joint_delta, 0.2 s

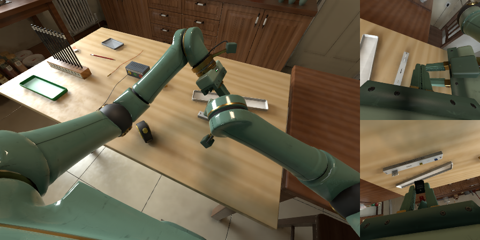R joints 63 9 -73 110 59 -129 127, 506 13 130, 70 1 -72, 5 100 6, 23. L joints 56 11 -29 83 -143 119 97, 521 12 165, -15 -74 -66, -98 5 17, 0. Torso joints 297. Base. Camera 151 28 523, 55 23 -80, 38 -93 0

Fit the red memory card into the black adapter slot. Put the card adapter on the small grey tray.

R500500500500500500500477 L493500505500500492499501
